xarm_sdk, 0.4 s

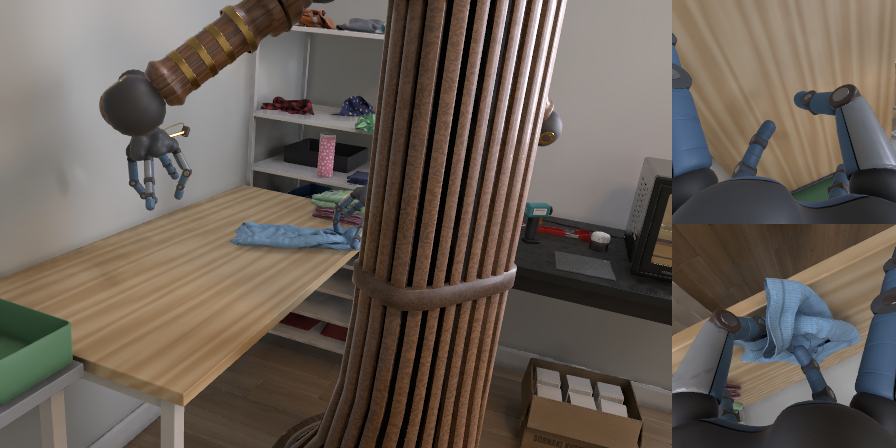R 434 -144 818, 26 45 -85, 42 74 52, 44, tips 0 -30 179, 143 0 160, 0 34 179, -146 0 157. L 472 425 974, -13 -22 -97, -48 -84 26, 44, tips 0 32 179, 146 0 157, 0 -32 179, -145 0 159. Base. Camera -981 888 1427, 78 -54 -32, -54 -83 9
right.set_servo_cartesian([434.5, -144.4, 818.1, 148.6, 0.1, 150.5])
right.set_gripper_position(192)
right.move_thumb(0.0, -30.1, 178.9)
right.move_index(143.1, 0.0, 160.2)
right.move_middle(-0.1, 33.5, 178.6)
right.move_ring(-146.1, 0.0, 157.4)
left.set_servo_cartesian([472.3, 424.7, 973.6, 165.0, 0.2, -29.7])
left.set_gripper_position(190)
left.move_thumb(0.0, 31.8, 179.0)
left.move_index(146.3, 0.0, 157.4)
left.move_middle(-0.1, -31.5, 178.8)
left.move_ring(-144.8, 0.0, 158.7)
base.move(0.0, 0.0, 0.0)

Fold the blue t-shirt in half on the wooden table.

right.set_servo_cartesian([433.2, -146.9, 814.8, 152.0, -0.2, 150.5])
right.set_gripper_position(136)
right.move_thumb(0.0, -22.6, 179.0)
right.move_index(146.3, 0.0, 157.2)
right.move_middle(0.0, 26.3, 178.6)
right.move_ring(-146.0, 0.0, 157.5)
left.set_gripper_position(192)
left.move_thumb(0.0, 32.0, 179.1)
left.move_index(145.5, 0.0, 157.2)
left.move_middle(-0.1, -31.8, 179.2)
left.move_ring(-146.4, 0.0, 157.9)
